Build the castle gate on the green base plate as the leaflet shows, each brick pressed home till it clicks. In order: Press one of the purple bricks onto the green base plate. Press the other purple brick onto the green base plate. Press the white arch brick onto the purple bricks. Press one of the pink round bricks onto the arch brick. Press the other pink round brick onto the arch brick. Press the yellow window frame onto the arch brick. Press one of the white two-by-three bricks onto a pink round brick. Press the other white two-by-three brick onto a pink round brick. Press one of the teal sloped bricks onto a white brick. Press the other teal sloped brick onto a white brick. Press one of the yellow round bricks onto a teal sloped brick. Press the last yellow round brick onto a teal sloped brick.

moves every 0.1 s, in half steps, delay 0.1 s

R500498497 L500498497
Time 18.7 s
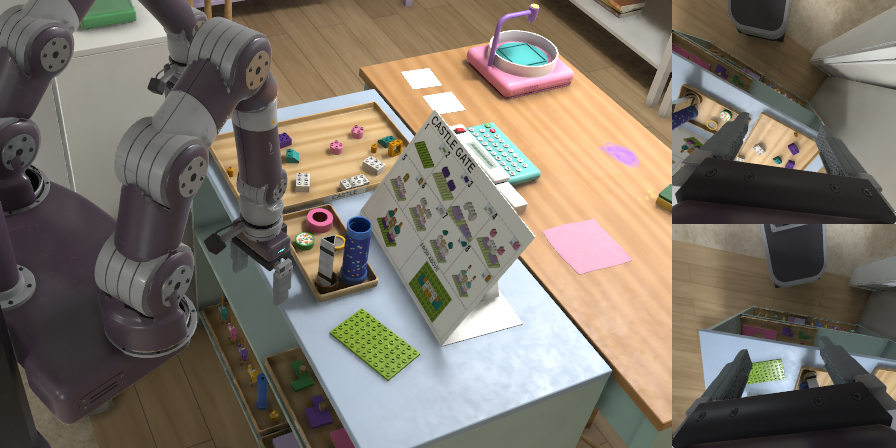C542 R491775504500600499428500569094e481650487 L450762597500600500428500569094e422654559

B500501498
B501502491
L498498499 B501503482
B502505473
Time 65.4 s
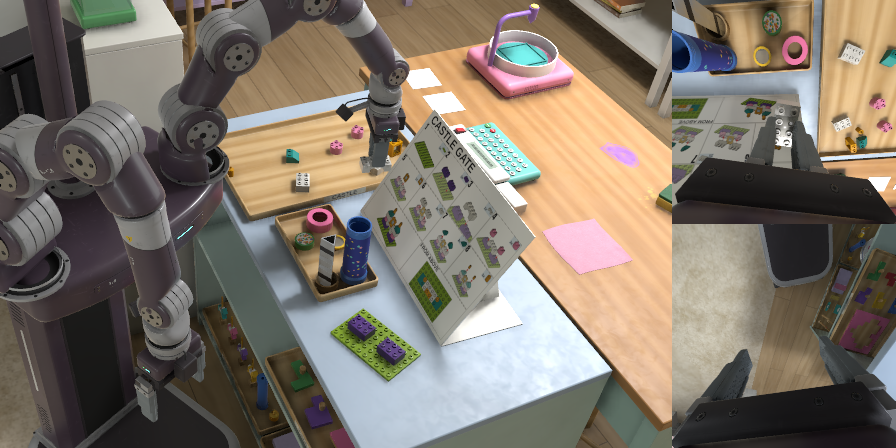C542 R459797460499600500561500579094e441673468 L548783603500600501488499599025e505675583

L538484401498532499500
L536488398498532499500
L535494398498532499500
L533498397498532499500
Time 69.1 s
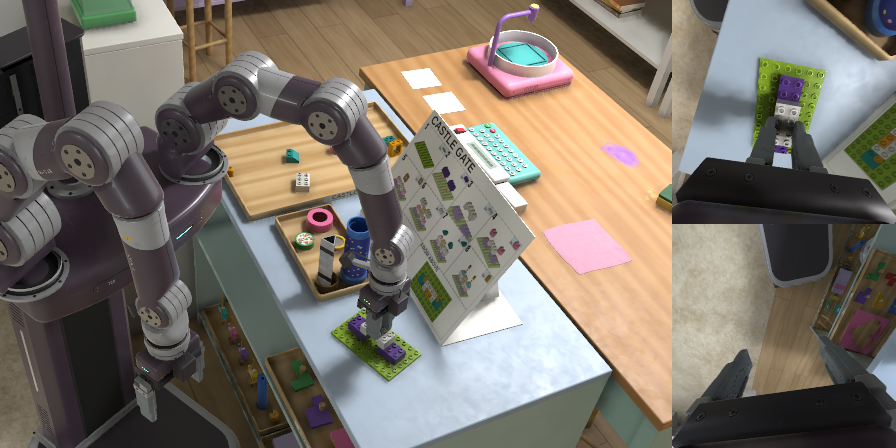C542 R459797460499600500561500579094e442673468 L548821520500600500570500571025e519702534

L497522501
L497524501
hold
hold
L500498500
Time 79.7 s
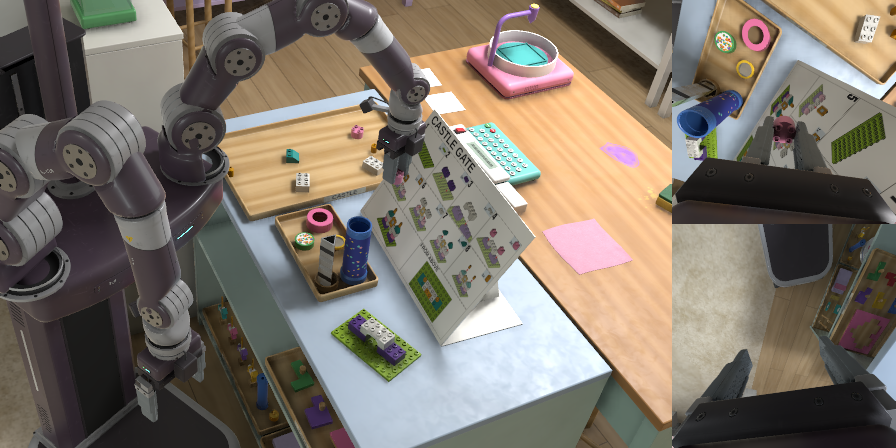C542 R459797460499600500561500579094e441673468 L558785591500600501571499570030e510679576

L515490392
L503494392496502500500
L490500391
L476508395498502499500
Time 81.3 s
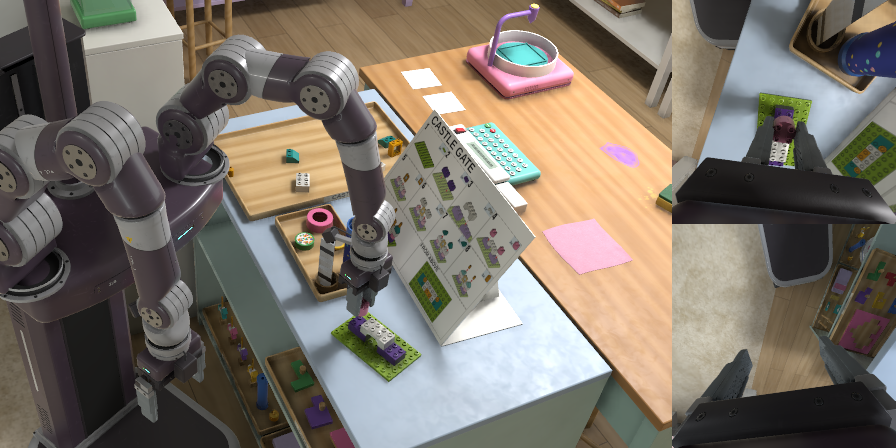C542 R459797460499600500561500579094e441673468 L539817529499600500573501569030e515695539

L497512501
L497504501
hold
hold
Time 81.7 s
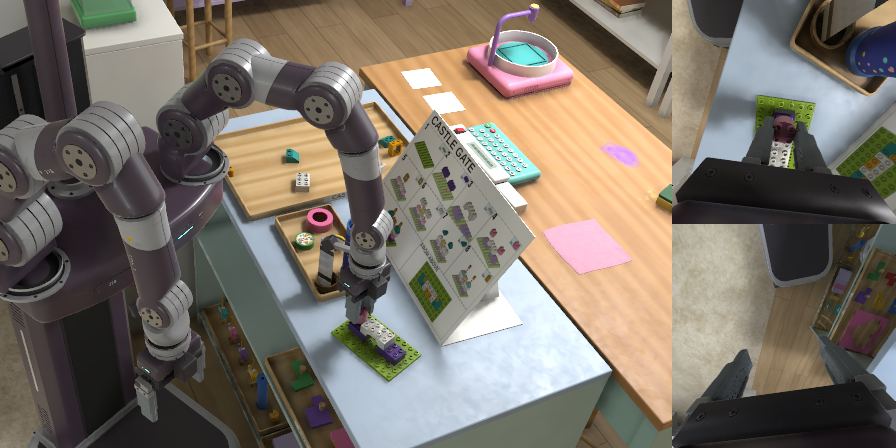C542 R459797460499600500561500579094e441673468 L539820529499600500573501569030e516697539

hold
hold
hold
hold
hold
L497498501
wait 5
L498500499
L501504498
L501508496
L501508498
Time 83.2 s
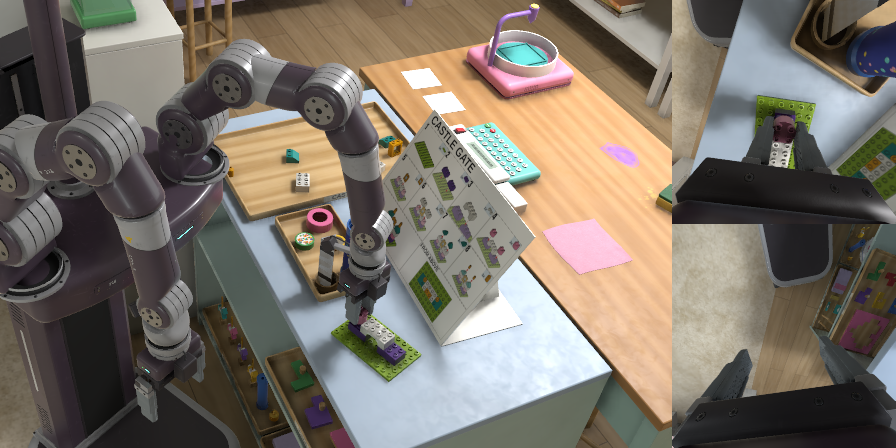C542 R459797460499600500561500579094e441673468 L539821529499600500573501569030e516698539

L500508500
L500510500
L498512499
L498514499
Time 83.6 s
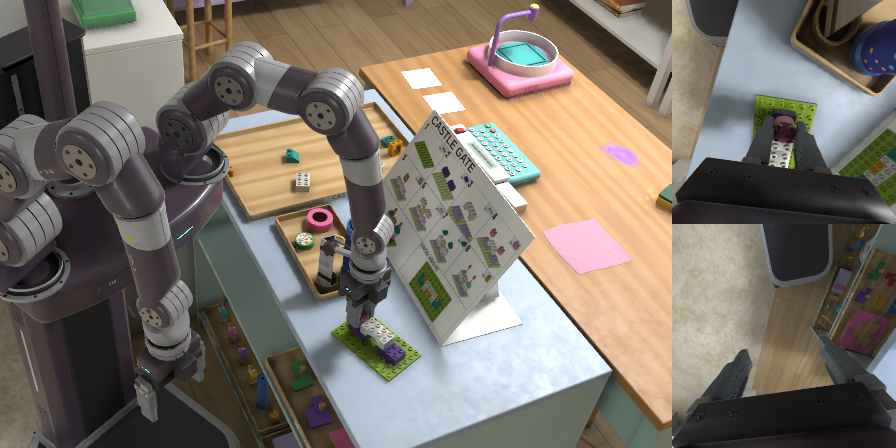C542 R459797460499600500561500579094e441673468 L539822529499600500572500569030e517700538

hold
L497510501
L497512501
L497514501
L497514501500500500500
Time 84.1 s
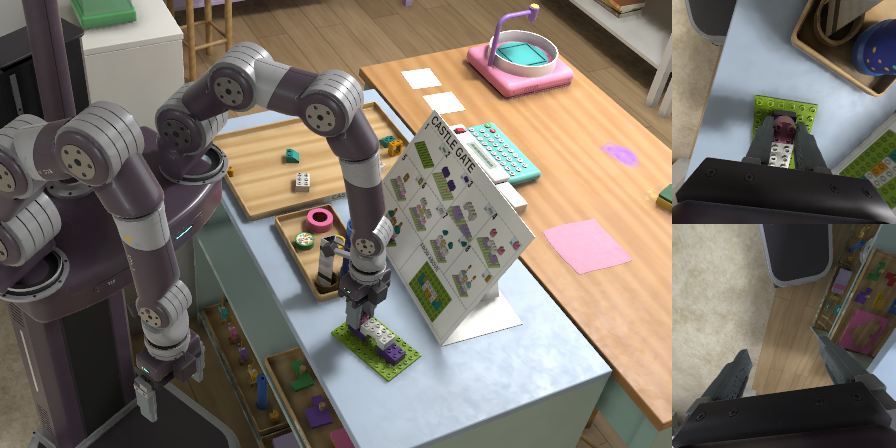C542 R459797460499600500561500579094e441673468 L539823529500600500573500569030e517700538

hold
hold
L500500500
L497500501
hold
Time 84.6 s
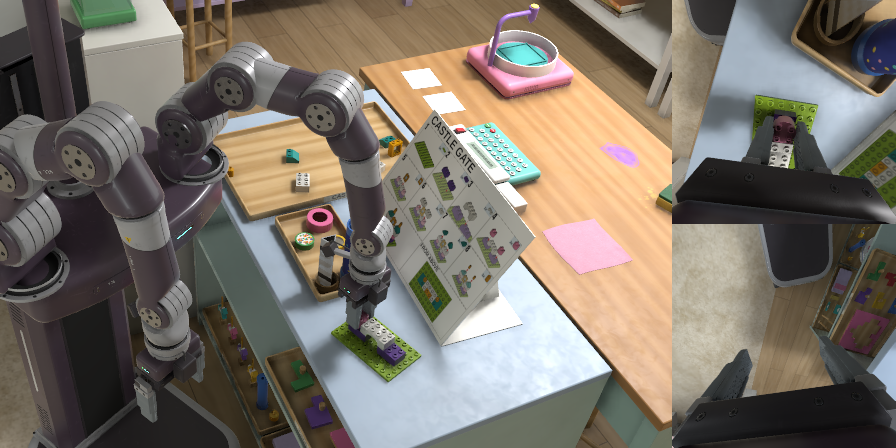C542 R459797460499600500561500579094e441673468 L540823529500600500573500569030e517700538

L496500500500500500518
hold
hold
hold
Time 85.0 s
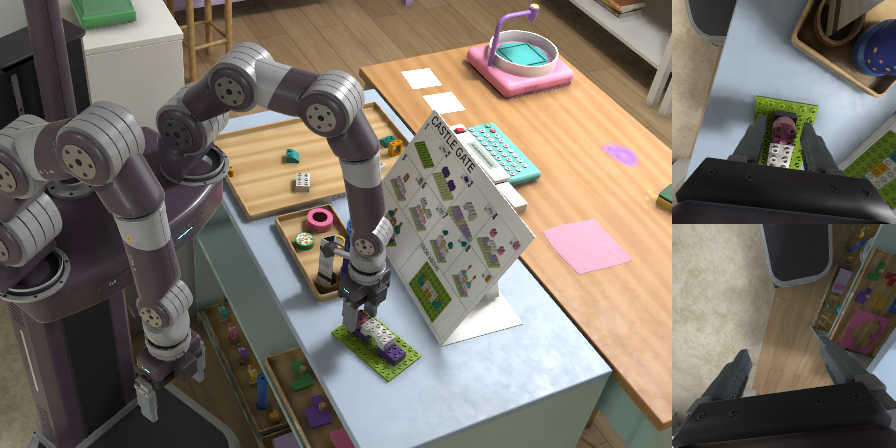C542 R459797460499600500561500579094e441673468 L539823529500600500573500569048e517700538

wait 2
L497474501
L499448502
L503424503500498500500
L507408509500496500500
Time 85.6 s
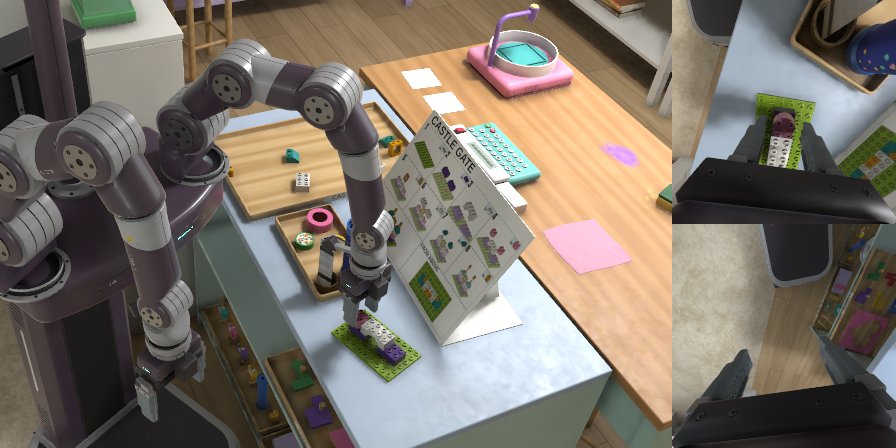C542 R459797460499600500561500579094e441673468 L540816529500600500572500569048e514692540

L513398522500492500500
L516400536501486503500
L517408556501480503500
L519420574502474501500
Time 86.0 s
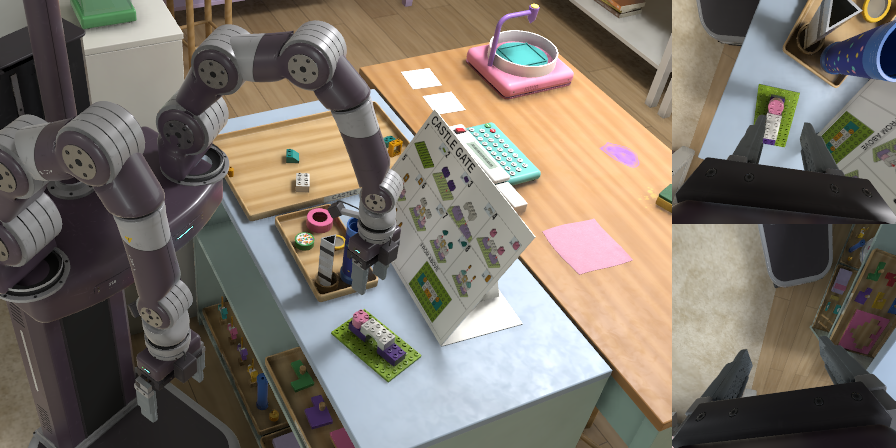C542 R459797460499600501561500579094e441673468 L543795535500600500567500575048e506677549

L518436588502470501500
L516450598500466500500
L512464605501464498500
L509476611500464496500
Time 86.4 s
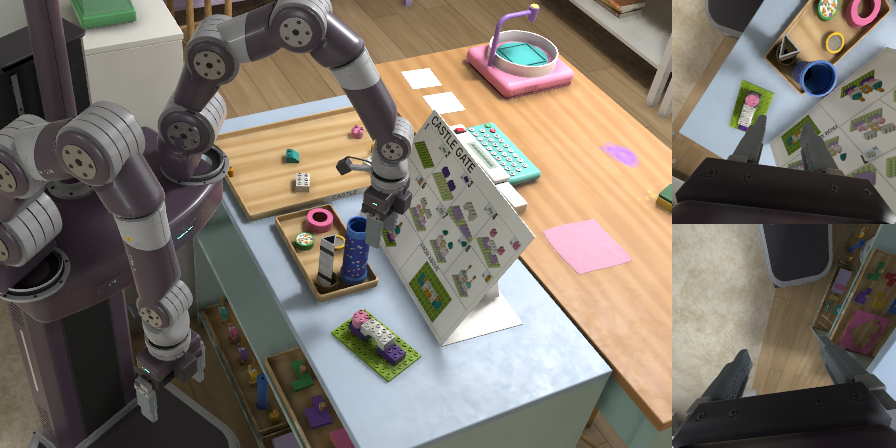C542 R459797460499600501561500579094e441673468 L547782554501600499547501588048e501671561

L505486611500462496500
L502494612501462496500
L500502613501462496500
L498508613502462494500
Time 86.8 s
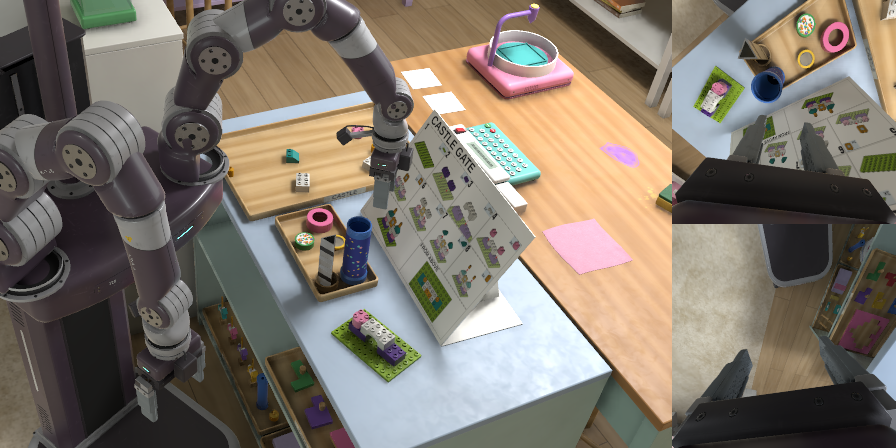C542 R459797460499600500561500579094e441673468 L549780575503600498525501597048e500670570

L495512614502462494500
L493516613502462494500
L493520613502462494500
L492522610502464494500
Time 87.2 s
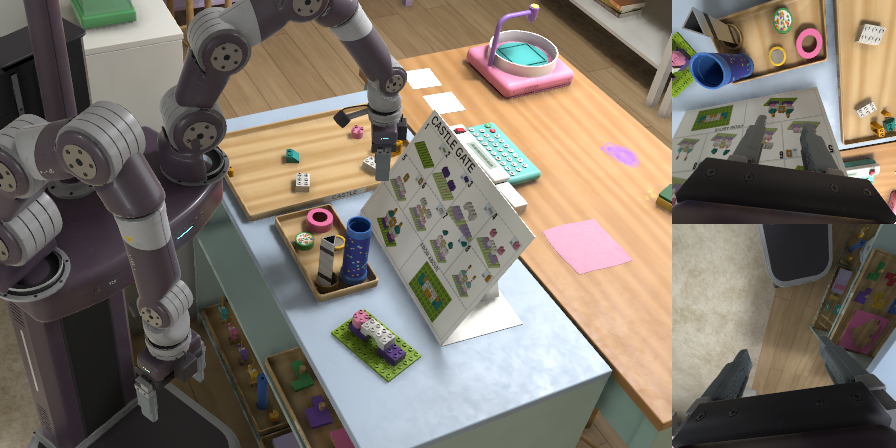C542 R459797460499600500561500579094e441673468 L548783602508600499493501600048e501674585

L490526610504464495500
L489528607504464495500
L489530607504462495500
L489532609505462493500
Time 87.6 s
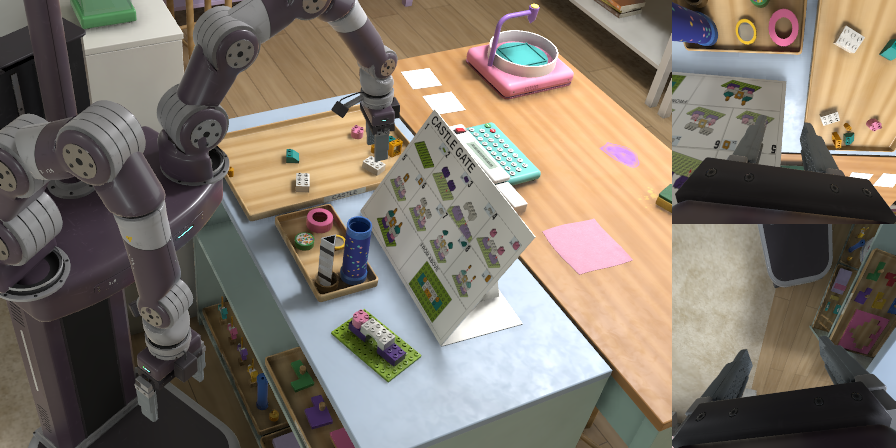C542 R459797460499600500561500579094e441673468 L547789626511599503466501594048e502682598

L487534608507464494500
L487536606506464496500
L488538605506464496500
L489540603506466496500
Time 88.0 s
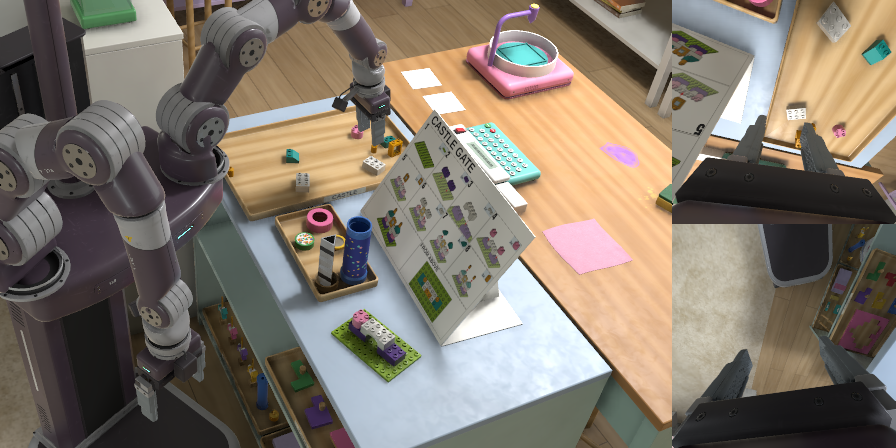C542 R459797460499600500561500579094e441673468 L545797649513599508442501581048e502693611

L487542602504466495500
L487542602503464497500
L487546602504464500500
L488548598504466500500
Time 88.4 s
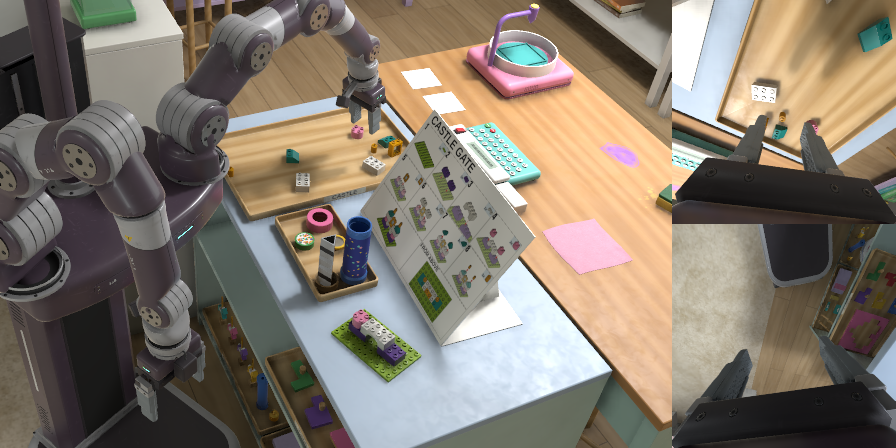C542 R459797460499600500561500579094e441673468 L543807671512598513423501564048e502709622

L489540579503472499500
L490532560503480499500
L493520540503486499500
L496512522503492499500
